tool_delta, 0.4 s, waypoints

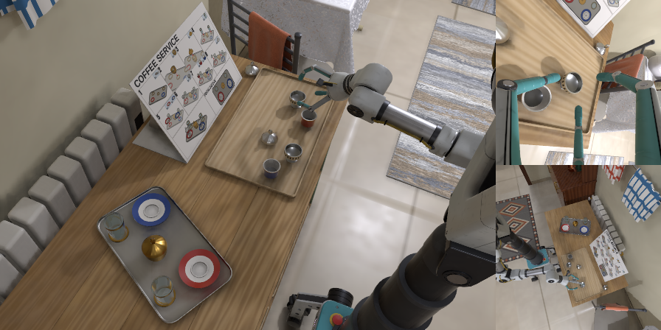R 233 952 1009, -45 69 57, 47 -36 80, 76, tips 0 -44 199, 39 22 199, -38 22 199. Base. Camera 1049, 4 80 60, 100 -5 0

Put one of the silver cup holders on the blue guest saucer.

R499503557499499501500i500500500m500500500 B500500500
